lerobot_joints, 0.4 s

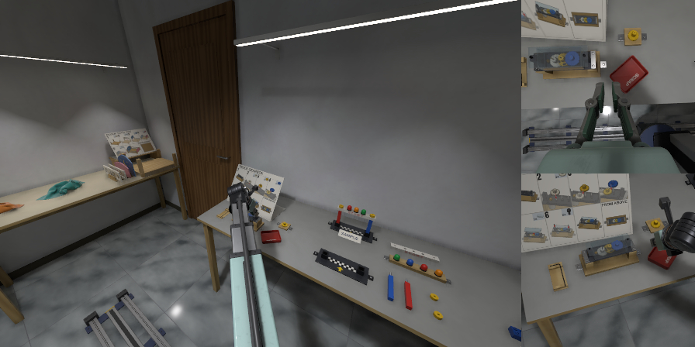R joints 47 102 90 90 -24 -79 -136, 474 -581 178, -3 -55 -84, -100 1 3, 13. Torso joints 506. Camera 5 92 771, 49 -77 -40, -84 -54 0
{"j1.pos": 46.6, "j2.pos": 101.9, "j3.pos": 90.5, "j4.pos": 90.5, "j5.pos": -24.0, "j6.pos": -78.6, "j7.pos": -136.3, "grip.pos": 13, "t1.pos": 505.7}

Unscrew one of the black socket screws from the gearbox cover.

{"j1.pos": 40.5, "j2.pos": 96.9, "j3.pos": 125.0, "j4.pos": 125.0, "j5.pos": -38.7, "j6.pos": -70.1, "j7.pos": -122.1, "grip.pos": 13, "t1.pos": 505.7}
